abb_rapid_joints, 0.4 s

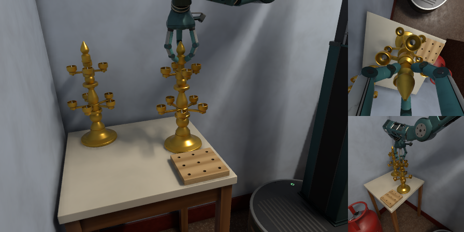R joints -1 49 54 -42 -108 -89, 609 -61 1060, 0 -1 -100, 20 98 -1, 25, tips 0 -21 152, 18 10 151, -18 11 152. Torso joints 828. Base. Camera 894 815 1252, -25 -88 -41, -96 29 -3
MoveAbsJ [-0.9,49.0,54.1,-41.6,-108.0,-89.1], vmax, fine, tool0;
g_MoveTo 24.8;
Set_thumb [0.0,-20.6,151.9];
Set_index [17.7,10.2,151.3];
Set_middle [-18.2,10.5,151.5];
Set_torso [828.3];
Set_base [0.0,0.0,0.0];

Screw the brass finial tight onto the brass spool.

MoveAbsJ [-0.4,51.5,49.0,-40.1,-110.4,-81.7], vmax, fine, tool0;
g_MoveTo 10.1;
Set_thumb [0.0,-6.6,145.5];
Set_index [0.8,0.9,142.1];
Set_middle [-0.5,0.3,142.2];
Set_base [0.1,0.0,0.0];
